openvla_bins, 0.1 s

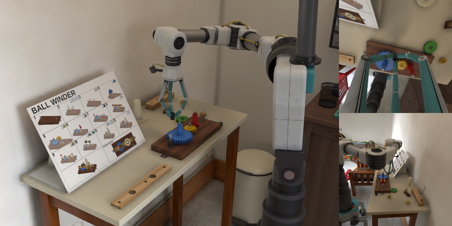R 11 2 1779, -1 91 42, 77 -26 58, 12, tips 0 -12 199, 9 5 199, -12 7 199. Base. Camera 869, 1 -90 -43

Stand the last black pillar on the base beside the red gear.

144 119 137 128 130 129 0 128 128 128 128 128 128 128 128 128 128 128 128
